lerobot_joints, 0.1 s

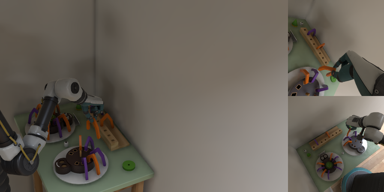R joints 0 21 124 1 -87 17, 416 -352 206, 1 -17 -98, 97 -22 5, 0, tips 15 36 124, 17 56 126, 6 44 64, -10 41 57, -21 41 52. Torso joints 460. Base. Camera -668 -1060 1156, 77 35 -54, 45 -89 7
{"j1.pos": 0.0, "j2.pos": 20.8, "j3.pos": 123.6, "j4.pos": 0.8, "j5.pos": -87.2, "j6.pos": 16.7, "grip.pos": 0, "thumb_x.pos": 15.0, "thumb_y.pos": 36.0, "thumb_z.pos": 124.3, "index_x.pos": 16.7, "index_y.pos": 56.0, "index_z.pos": 125.8, "middle_x.pos": 6.3, "middle_y.pos": 43.9, "middle_z.pos": 64.3, "ring_x.pos": -9.5, "ring_y.pos": 41.3, "ring_z.pos": 57.1, "little_x.pos": -21.5, "little_y.pos": 40.8, "little_z.pos": 51.5, "t1.pos": 459.9, "forward.pos": 0.0, "left.pos": 0.0, "turn_left.pos": 0.0}

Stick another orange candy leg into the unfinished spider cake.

{"j1.pos": -2.2, "j2.pos": 11.4, "j3.pos": 126.9, "j4.pos": -19.9, "j5.pos": -98.3, "j6.pos": 29.9, "grip.pos": 0, "thumb_x.pos": 16.2, "thumb_y.pos": 46.9, "thumb_z.pos": 120.3, "index_x.pos": 18.3, "index_y.pos": 44.2, "index_z.pos": 121.6, "middle_x.pos": 6.3, "middle_y.pos": 44.9, "middle_z.pos": 63.3, "ring_x.pos": -10.5, "ring_y.pos": 42.1, "ring_z.pos": 56.6, "little_x.pos": -21.0, "little_y.pos": 40.4, "little_z.pos": 51.8, "t1.pos": 459.9, "forward.pos": 0.0, "left.pos": 0.0, "turn_left.pos": 0.0}
